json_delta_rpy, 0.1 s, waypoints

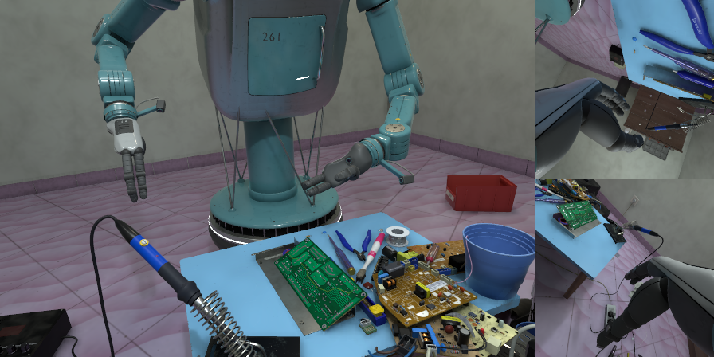R 314 -389 141, 0 0 -100, 100 0 0, 96, tips 15 -12 123, 21 106 124, 4 106 125. L 482 -49 135, 64 -76 13, 63 61 48, 49, tips 15 -15 124, 21 -79 125, 4 -78 125. Camera 1006 -322 359, -90 27 -33, 32 95 -7

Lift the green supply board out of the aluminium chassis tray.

{"right": {"position": {"x": 0.0, "y": 0.0, "z": -0.1}, "rotation": {"roll": 0.0, "pitch": -0.1, "yaw": 0.0}}, "left": {"position": {"x": 8.5, "y": -1.6, "z": -12.2}, "rotation": {"roll": 20.0, "pitch": -14.2, "yaw": -22.3}, "grip": 0.37, "thumb": {"thumb_x": 0.0, "thumb_y": -6.3, "thumb_z": 0.0}, "index": {"index_x": 0.0, "index_y": 8.1, "index_z": 0.0}, "middle": {"middle_x": 0.0, "middle_y": 7.5, "middle_z": 0.0}}}
